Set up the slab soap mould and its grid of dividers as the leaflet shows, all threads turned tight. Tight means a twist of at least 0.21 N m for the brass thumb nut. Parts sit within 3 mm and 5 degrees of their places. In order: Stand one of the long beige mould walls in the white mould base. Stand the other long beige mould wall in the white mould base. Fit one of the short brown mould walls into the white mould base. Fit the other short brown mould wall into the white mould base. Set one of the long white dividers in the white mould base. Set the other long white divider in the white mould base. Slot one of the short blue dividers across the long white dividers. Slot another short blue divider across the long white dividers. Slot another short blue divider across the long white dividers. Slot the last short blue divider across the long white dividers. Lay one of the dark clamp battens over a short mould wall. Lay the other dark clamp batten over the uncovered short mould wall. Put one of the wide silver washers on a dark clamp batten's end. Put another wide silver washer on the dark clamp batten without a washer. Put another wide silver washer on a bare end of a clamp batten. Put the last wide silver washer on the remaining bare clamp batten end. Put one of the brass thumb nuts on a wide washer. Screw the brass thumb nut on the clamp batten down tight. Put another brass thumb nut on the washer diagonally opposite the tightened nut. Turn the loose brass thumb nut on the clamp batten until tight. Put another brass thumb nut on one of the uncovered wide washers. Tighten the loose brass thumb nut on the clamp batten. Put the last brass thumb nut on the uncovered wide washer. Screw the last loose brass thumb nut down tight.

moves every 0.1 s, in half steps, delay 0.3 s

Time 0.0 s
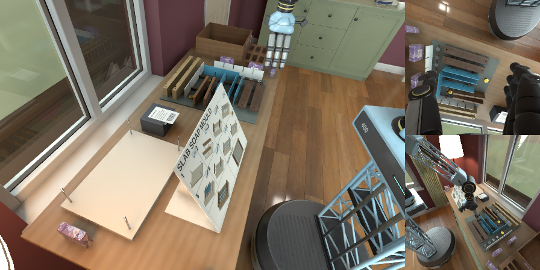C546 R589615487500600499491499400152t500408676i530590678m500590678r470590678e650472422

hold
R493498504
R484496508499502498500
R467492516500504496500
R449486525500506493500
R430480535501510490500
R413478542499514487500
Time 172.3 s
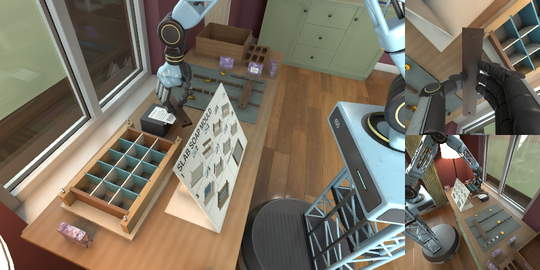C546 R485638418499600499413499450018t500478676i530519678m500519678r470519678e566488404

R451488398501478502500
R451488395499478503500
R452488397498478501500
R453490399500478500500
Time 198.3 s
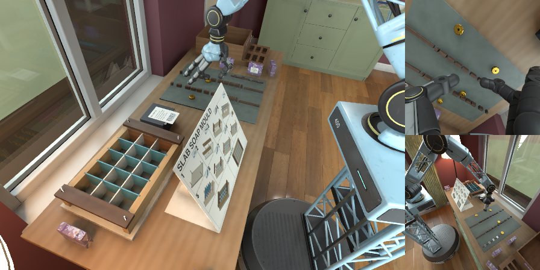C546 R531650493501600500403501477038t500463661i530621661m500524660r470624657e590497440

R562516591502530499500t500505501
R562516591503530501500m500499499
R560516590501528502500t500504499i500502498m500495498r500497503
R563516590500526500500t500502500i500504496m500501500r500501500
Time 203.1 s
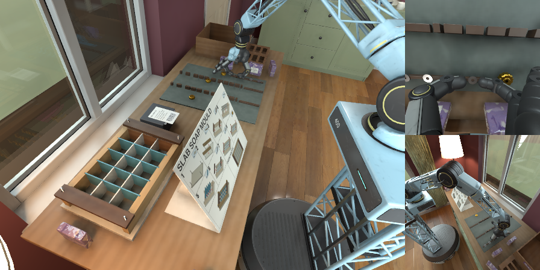C546 R565679545500600500406500533019t500477658i530622659m500520660r470625657e601531468

Rt500503500m500495500
Rt500499500m500500501
Rt500500499i500501499m500497498r500498502
Rt500502498i500497502m500495497r500493506
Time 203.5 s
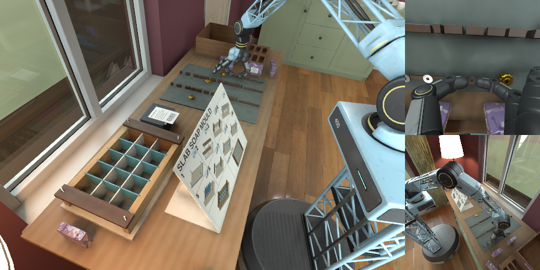C546 R565679545500600500406500533013t500480658i530622659m500516660r470625657e602531468

R502498499t500502499i500494505m500496498r500493506
R502494499t500503499i500494505m500495498r500492506
R500484500i500496503r500492506
R499472498r500492506
R498452497500502500500i500498501r500492505
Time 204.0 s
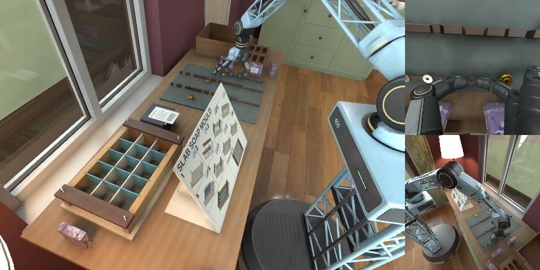C546 R565679545500600500406500533013t500479657i530616664m500515660r470619661e602531468

R493438493500504500500t500504499i500498501r500492505
R473432475500506500500i500497502r500493504
R450436451500510500500i500495503r500493504
R433452432500512500500
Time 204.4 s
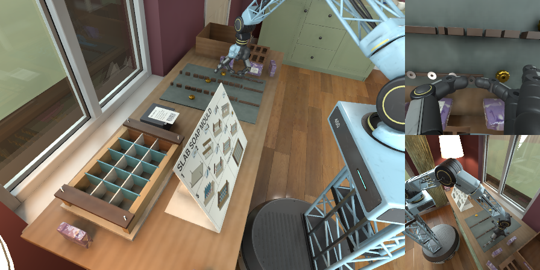C546 R565672545500600500406500534012t500479658i530611668m500515660r470609669e602525465

R424470423500512500500
R420484421499514498500i500496502r500498501
R419486419499516498500
R418486418497516499500i500496502
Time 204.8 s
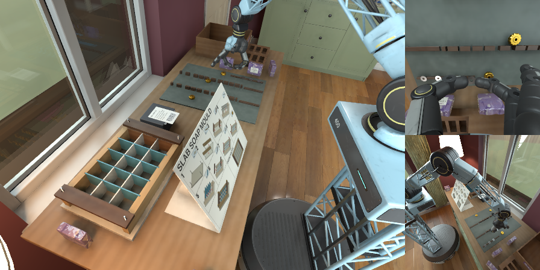C546 R556661536499600501408499540012t500479658i530607670m500515660r470602673e598516458

R419486419498516501500i500496502
R420486421500516500500
R419486419500518500500
R418486418500518500500
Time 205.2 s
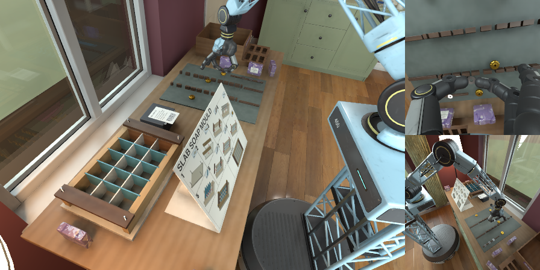C546 R540658519500600500413500550012t500479658i530603672m500515660r470600674e586509448

R419486419498518501500
R419486419498518501500
R419486419500518500500
R419486419500520500500
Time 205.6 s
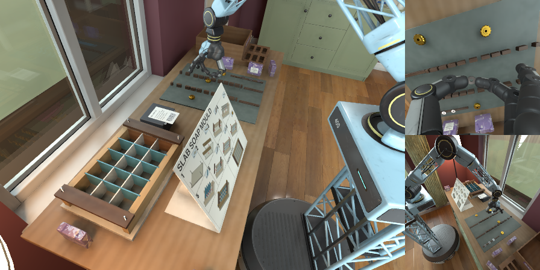C546 R521655500500600501421500562012t500479658i530600674m500515660r470600674e573504434

R421486418500520500500
R421486418498518501500
R419486419500518500500
R420486421500520500500
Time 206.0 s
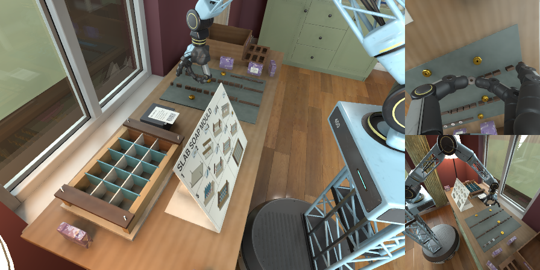C546 R504652483500600500431499572012t500479658i530600674m500515660r470600674e563503422

R418488418500520500500
R419488419500518500500
R419486419500516500500
R421486418498516501500
